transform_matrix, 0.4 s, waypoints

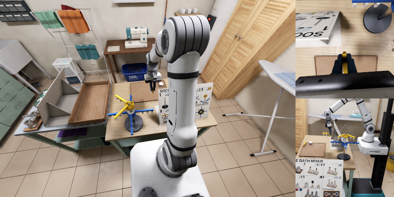R 512 18 218, -20 -2 -98, -6 100 0, 11. Base. Head -9 51. Camera -1 138 756, 62 -10 -78, -16 -99 0
matrix: -0.979 -0.061 -0.196 0.512 -0.059 0.998 -0.016 0.018 0.196 -0.004 -0.981 0.218; gripper: 0.011
base: 0.000 0.000 0.000
head: -0.157 0.891

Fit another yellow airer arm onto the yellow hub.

matrix: -0.901 0.393 -0.184 0.454 0.385 0.919 0.083 0.092 0.202 0.004 -0.979 0.287; gripper: 0.000
head: -0.155 0.891
